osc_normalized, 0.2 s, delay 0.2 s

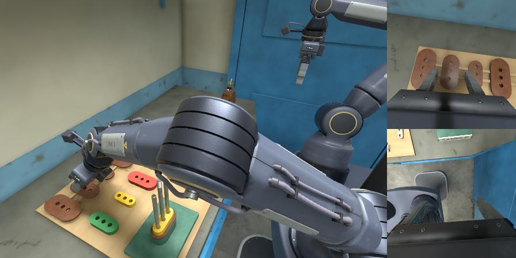R 199 -320 288, 0 0 -100, 0 -100 0, 110. L 703 257 70, 59 2 -81, 4 -100 0, 61. Base. Camera 250 502 534, 34 -76 -56, -91 -42 2

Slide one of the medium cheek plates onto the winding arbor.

[-0.001, -0.002, 0.000, 0.000, 0.000, 0.000, -1.00, -0.001, -0.002, 0.001, 0.000, 0.000, 0.000, -0.10, 0.000, 0.000, 0.000]
